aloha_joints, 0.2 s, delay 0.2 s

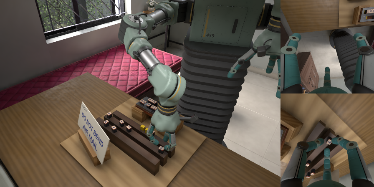R joints 92 21 -110 71 -108 86 -141, 595 -145 111, 0 0 -100, 96 -26 0, 26, tips 0 -19 147, 19 11 147, -20 11 147. L joints 115 29 -97 102 -104 111 -53, 462 111 344, 0 0 -100, 0 -100 0, 142, tips 0 82 147, 71 -41 147, -71 -41 147. Torso joints 407. Base. Camera 1075 -83 659, -78 -24 -58, -30 95 0
[2.003, 0.505, -1.688, 1.787, -1.811, 1.929, -0.931, 1.00, 0.000, 0.082, 0.147, 0.071, -0.041, 0.147, -0.071, -0.041, 0.147, 1.598, 0.374, -1.915, 1.246, -1.877, 1.498, -2.461, 0.19, 0.000, -0.019, 0.147, 0.019, 0.011, 0.147, -0.020, 0.011, 0.147, 0.407, 0.000, 0.000, 0.000]

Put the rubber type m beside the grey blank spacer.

[2.003, 0.505, -1.688, 1.786, -1.811, 1.929, -0.932, 1.00, 0.000, 0.082, 0.147, 0.071, -0.041, 0.147, -0.071, -0.041, 0.147, 1.581, 0.373, -1.918, 1.240, -1.881, 1.482, -2.475, 0.19, 0.000, -0.019, 0.147, 0.019, 0.011, 0.147, -0.020, 0.011, 0.147, 0.407, 0.000, 0.000, 0.000]
